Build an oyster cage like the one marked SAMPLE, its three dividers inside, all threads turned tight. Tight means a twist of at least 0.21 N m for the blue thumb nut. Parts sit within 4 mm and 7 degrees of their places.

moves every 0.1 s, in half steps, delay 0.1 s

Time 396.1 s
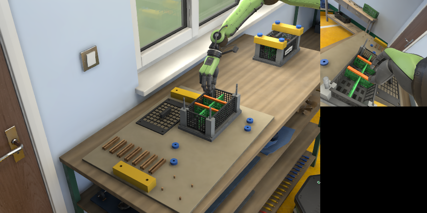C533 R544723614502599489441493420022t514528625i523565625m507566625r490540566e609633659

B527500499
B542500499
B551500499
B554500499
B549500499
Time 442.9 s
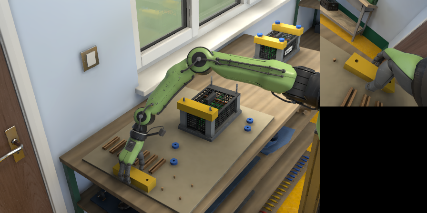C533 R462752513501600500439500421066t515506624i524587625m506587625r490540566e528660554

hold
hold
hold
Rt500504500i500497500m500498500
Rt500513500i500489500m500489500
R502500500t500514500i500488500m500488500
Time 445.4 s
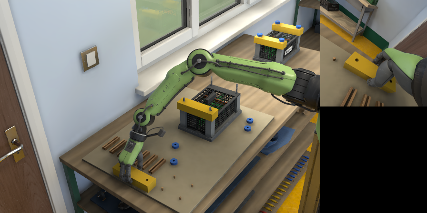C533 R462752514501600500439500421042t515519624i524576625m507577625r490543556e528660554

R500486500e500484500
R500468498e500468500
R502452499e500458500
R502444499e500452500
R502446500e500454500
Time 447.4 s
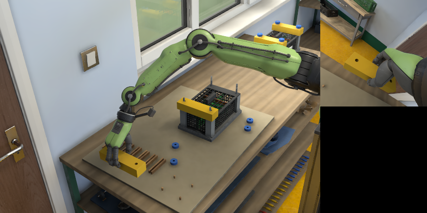C533 R455718499501600499440500420042t515519624i524576625m507577625r490543556e526634541

R486454466
R490466475
R495482488
hold
hold
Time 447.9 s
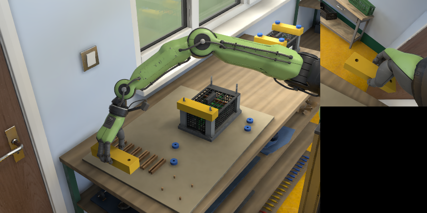C533 R452709493501600499440500420042t515519624i524576625m507577625r490543556e526632536

hold
hold
B497500500
B491500500
R502498500 B483500500
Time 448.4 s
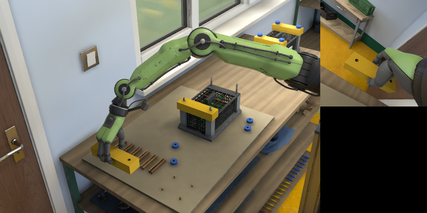C533 R452710494501600499440500420042t515519624i524576625m507577625r490543556e527632537

B476500500
B469500500
Rt503522495m499489498 B463500500
B457500500
B452500500
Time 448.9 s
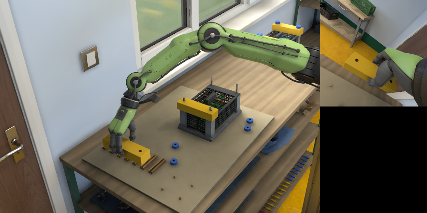C533 R463709507501600499440500420042t515519624i524576625m506576625r490543556e538632550

B446500500
B441500500
B437500500
B434500500
B430500500
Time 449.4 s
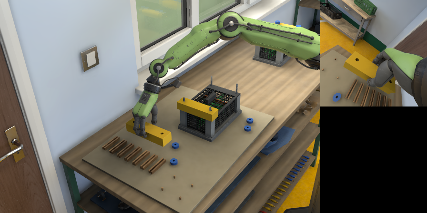C533 R483709531501600499440500420042t516519624i524576625m506576625r490543556e558632574

B427500500
B426500500
Rt501523495 B425500500
B425500500
B424500500
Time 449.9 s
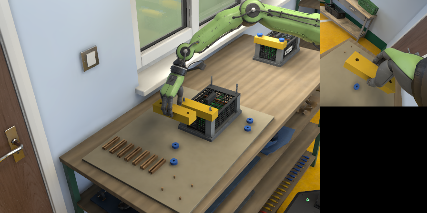C533 R507709561501600499440500420042t515519624i524576625m506576625r490543556e582632604

B425500500
B427500500
B429500500
B432500500
B436500500
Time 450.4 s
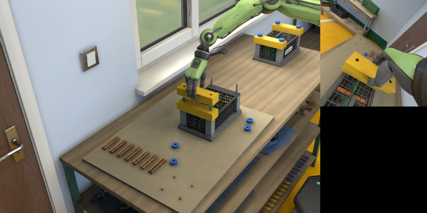C533 R531709591501600499440500420042t515519624i524576625m506576625r490543556e606632634

B439500500
B444500500
B449500500
B455500500
B461500500
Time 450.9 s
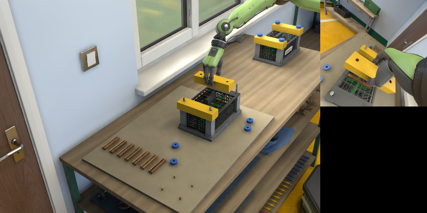C533 R549709613501600499440500420042t515519624i524576625m506576625r490543556e624632656

Rt500523495i500488498m499489497 B467500500
B474500500
B481500500
B487500500
hold
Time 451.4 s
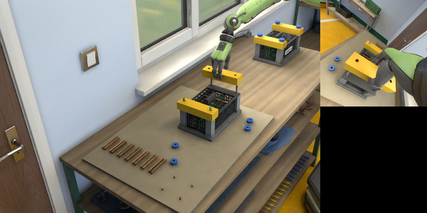C533 R557709623501600499440500420042t514519624i524576625m506576625r490543556e632632666

hold
hold
hold
hold
Rt503523495
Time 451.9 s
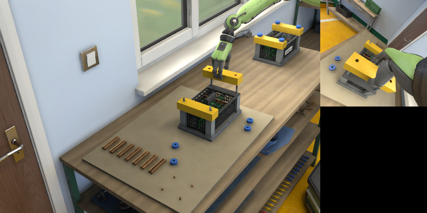C533 R557709623501600499440500420042t514519624i524576625m506576625r490543556e632632666

hold
hold
hold
R500490500e500490500
R502474500e500476500
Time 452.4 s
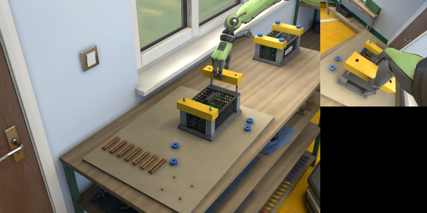C533 R557709623501600499440500420042t515519624i524576625m506576625r490543556e632632666

R502462500e500462500
R502462499e500462500
R502474500e500474500
R500488500
hold
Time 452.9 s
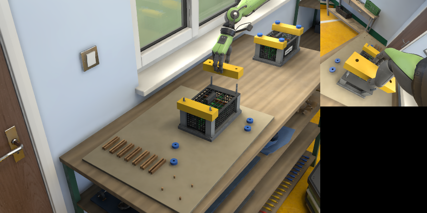C533 R558701623501600499440500420042t515519624i524576625m506576625r490543556e632624666

hold
hold
hold
R507520504
R512540509501502502500
R514548512
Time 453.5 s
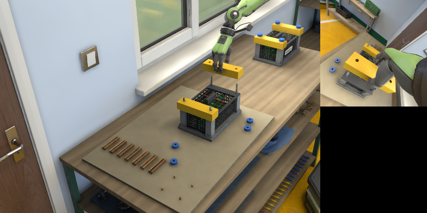C533 R558704624501600499440500420042t515519624i524576625m506576625r490543556e632625667

R512538511502502500500
R507522506
R504506501500502500500
hold
hold
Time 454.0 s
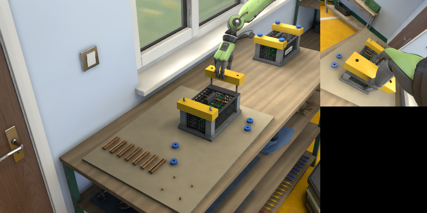C533 R560711625500600500438500421042t515519624i524576625m506576625r490543556e632627669

hold
R500500500
R500502500
R500504500
R500506500e500508500
R500508498e500512500
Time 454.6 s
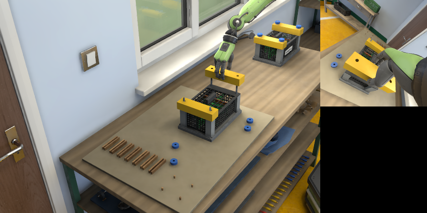C533 R560712626500600500438500421042t515519624i524576625m506576625r490543556e632627669

R500508500e500512500
R500506500e500508500
R500506500e500508500
R500504498
R500502498t503523495i498488498m500489497
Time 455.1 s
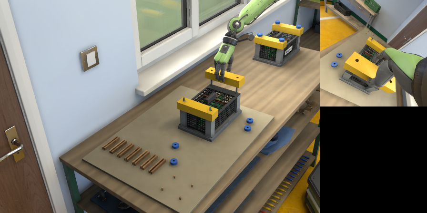C533 R560714626500600500438500421042t515519624i525576625m506576625r490543556e632630669

hold
hold
hold
R500504500e500506502
R500516500e500518502
R500534500e500534500
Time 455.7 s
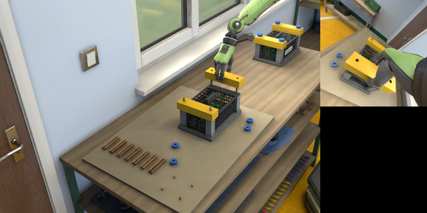C533 R560715625500600500438500421042t515519624i524576625m506576625r490543556e632631669

R500544500e500544500
R500544500e500544500
R500534500e500534500
R500516500
hold
